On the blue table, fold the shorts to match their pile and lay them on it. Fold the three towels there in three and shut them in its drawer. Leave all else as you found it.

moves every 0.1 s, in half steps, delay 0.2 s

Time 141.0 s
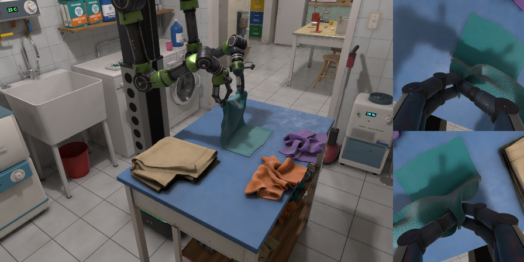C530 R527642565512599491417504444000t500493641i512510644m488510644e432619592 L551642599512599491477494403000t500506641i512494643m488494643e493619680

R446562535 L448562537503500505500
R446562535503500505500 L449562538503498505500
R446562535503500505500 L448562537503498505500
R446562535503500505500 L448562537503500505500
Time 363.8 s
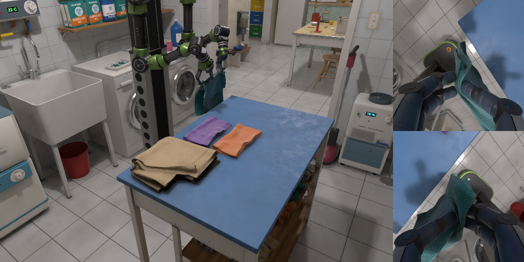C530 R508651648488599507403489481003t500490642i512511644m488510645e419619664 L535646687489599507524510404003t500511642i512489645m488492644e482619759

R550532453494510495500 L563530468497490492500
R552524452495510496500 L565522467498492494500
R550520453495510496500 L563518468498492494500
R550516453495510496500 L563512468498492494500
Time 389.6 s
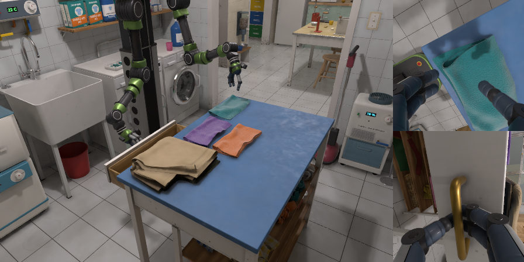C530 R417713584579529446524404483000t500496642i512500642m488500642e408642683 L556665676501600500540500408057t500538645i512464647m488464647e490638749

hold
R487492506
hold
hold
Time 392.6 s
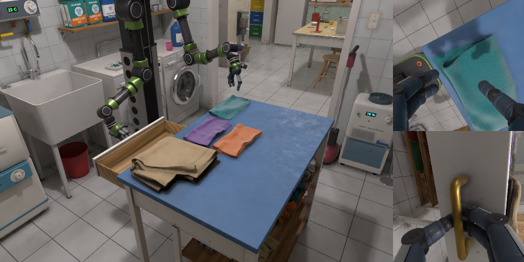C530 R400713596577536447530407479000t500496642i512500642m488500642e410642684 L556665676501600500540500408057t500538645i512464647m488464647e490638749

R473492517502500506500
R473492517
R473492517503500505500
R474492516
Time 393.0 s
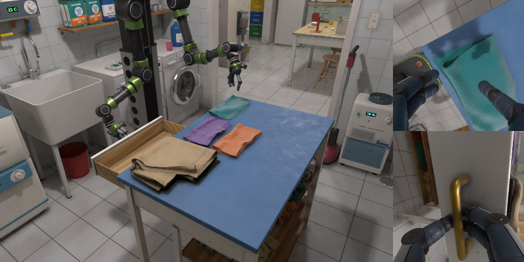C530 R397713598576539448532408478000t500496642i512500642m488500642e411642684 L556665676501600500540500408057t500538645i512464647m488464647e490638749

R478492513502500503500
R481492511
R484492509
R487492506
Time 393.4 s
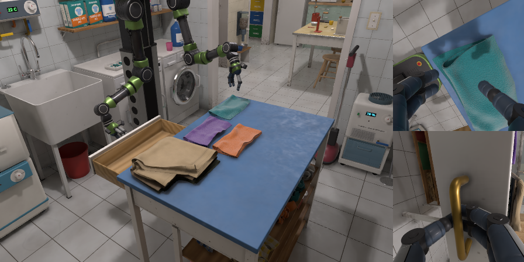C530 R393714600575541448533409477000t500496642i512500642m488500642e411642684 L556665676501600500540500408057t500538645i512464647m488464647e490638749

R491492504500500503500
hold
hold
hold
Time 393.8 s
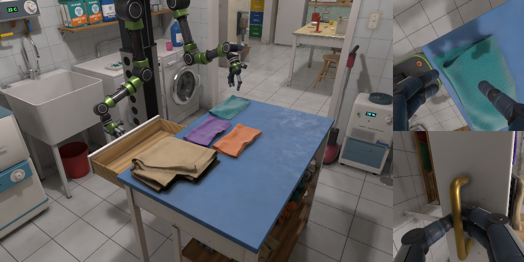C530 R392714601575541449534409476000t500496642i512500642m488500642e411642684 L556665676501600500540500408057t500538645i512464647m488464647e490638749

Rt500513493i500492496m500492496
Rt500499500i500499500m500499500
Rt500499500i500501500m500501500
Rt500499500i500502500m500502500
Rt500500499
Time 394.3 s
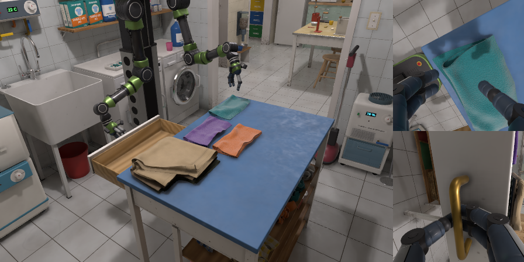C530 R392713601575542448535409476000t500494643i512500643m488500643e411642684 L556665676501600500540500408057t500538645i512464647m488464647e490638749

Rt500501499
hold
Rt500502498
Rt500496499i500508501m500508501
Rt500492501i500511502m500510502
Rt500491502i500511503m500510503
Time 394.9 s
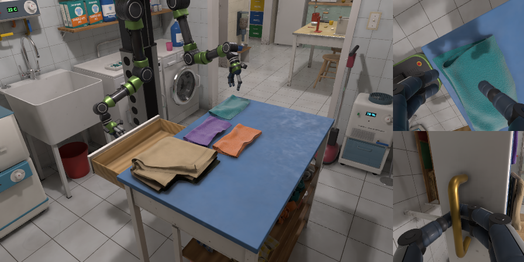C530 R391713601575542448535409476000t500490643i512504643m488504643e411642684 L556665676501600500540500408057t500538645i512464647m488464647e490638749

Rt500494502i500507502m500507502
Rt500494502i500508502m500509502
Rm500507501
hold
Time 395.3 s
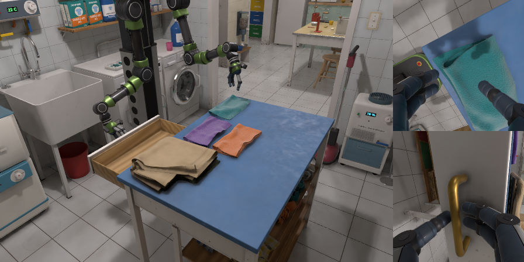C530 R391713601575542448535409476014t500482645i512514646m488514646e411642684 L556665676501600500540500408057t500538645i512464647m488464647e490638749

Rt500499500
Rt500496500i500505500m500505500
Ri500505500
hold
hold
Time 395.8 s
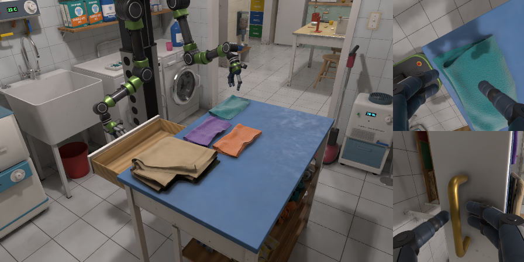C530 R391713601575542448535409476027t500477646i512521647m488521647e411642684 L556665676501600500540500408057t500538645i512464647m488464647e490638749

hold
hold
R475488520502500503500t500499500i500501500
R454476535503500505500
R452456533507500510500
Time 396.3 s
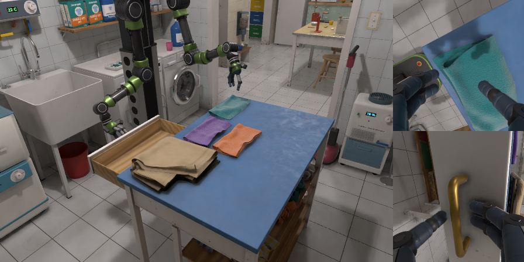C530 R391713601575542448535409476031t500475646i512524647m488524647e411642684 L556665676501600500540500408057t500538645i512464647m488464647e490638749

R469440522509500513500
R489422508511500516500
R498410504513500518500
R503404500514500520500
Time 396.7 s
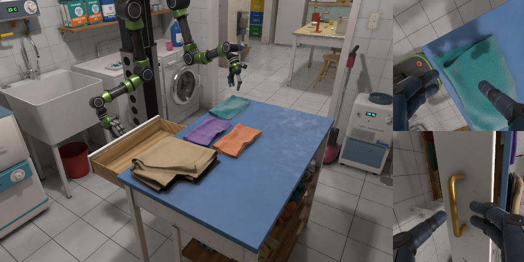C530 R384704606571550451541413472032t500474646i512524647m488524647e414642685 L556665676501600500540500408057t500538645i512464647m488464647e490638749

R506404498514500520500
R510406493514498520500
R513414491514498517500
R510438493
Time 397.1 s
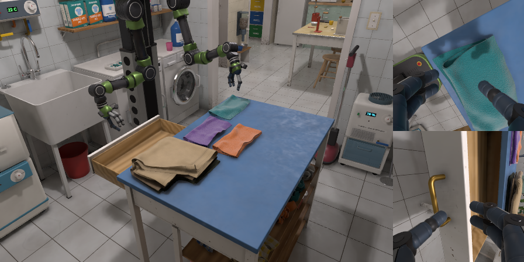C530 R385689606564562455551421465032t500474646i512524647m488524647e415641689 L556665676501600500540500408057t500538645i512464647m488464647e490638749

R507466495503500505500
hold
R501496502500500500500
hold
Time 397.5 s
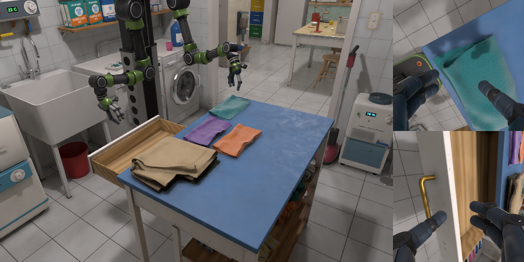C530 R386682604561567458555426462032t500474646i512524647m488524647e414641689 L556665676501600500540500408057t500538645i512464647m488464647e490638749

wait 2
R502496489499506498500m500501500
R506492477499512498500t500499500i500501500m500502500
R514488456499522498500 L498498501500498500500
R522482444498530497500t500498500i500502500m500502500
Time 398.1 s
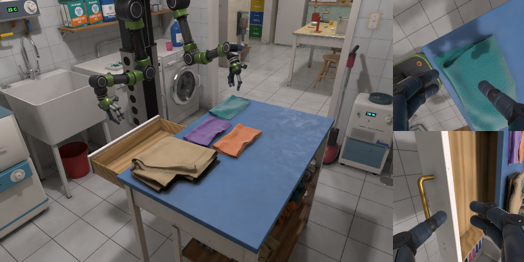C530 R387681604561567457554426461033t500474646i512524647m488524647e414641689 L556665676501600500540500408057t500538645i512464647m488464647e490638749

R530478431498538497500 L498498501500496500500
R538474425497544495500t500498500i500502500m500502500
R547474424497546495500 L500500503500496500500
R555472428495548493500t500498500i500502500m500502500 L500500503500496500500i500499500m500499500
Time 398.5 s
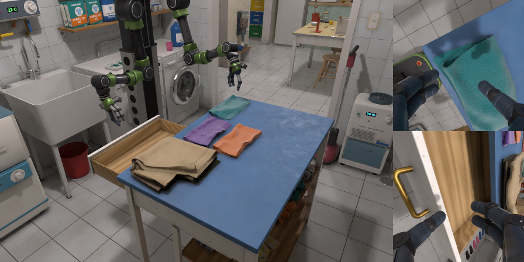C530 R391678592552566445544424452037t500472646i512526647m488527647e412641689 L556665676501600500542500409057t500538645i512464647m488464647e490638749

R561472433497546492500t500499500
R566470437498546490500t500498500i500502500m500502500 L500500500
R571470438498546487500t500499500 L503500498
R574470439497546485500t500498500i500502500m500502500 L504500495t500501500
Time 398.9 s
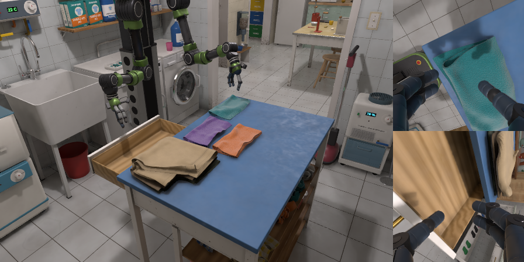C530 R401674580537563432527423443041t500470646i512528647m488529647e409642689 L556666676501600500543500410057t500538645i512463647m488463647e489638749

R577470439497546485500m500501500 L505500494
R579470442499544484500t500498500i500502500m500502500 L505500494
R581472448500544483500m500501500 L505500494
R582474453501544480500t500498500i500502500m500502500 L505500494t500501500i500499500m500499500
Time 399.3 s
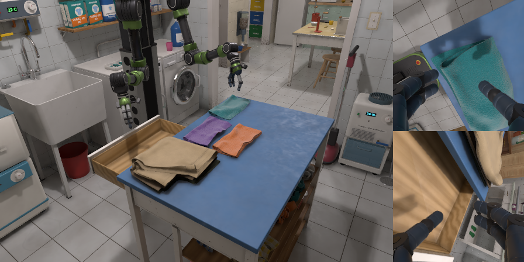C530 R413669569523560423506421439044t500469646i512530647m488530647e406642685 L557666675501600500543500410058t500538645i512463647m488463647e490637748

R586474462501542480500t500499500 L507500493
R591474470502542479500t500498500i500502500m500502500 L509500492
R596476480504542478500 L510502490i500499500m500499500
R597480486504542478500t500498500i500502500m500502500 L509502489t500501500
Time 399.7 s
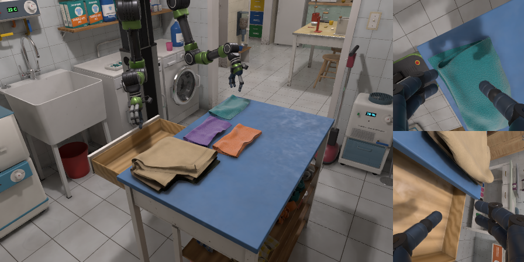C530 R427665562509559420482422440048t500467646i512532647m488532647e406642678 L558666674501600500543500410059t500539645i512462647m488462647e492637747

R599486492504540478500 L509502489i500499500m500499500
R601490495506540477500t500498500i500502500m500502500 L511502488i500499500m500499500
R603492501509538474500t500499500 L512502486
R608494508512538475500t500498500m500502500 L514502485t500501500i500499500m500499500
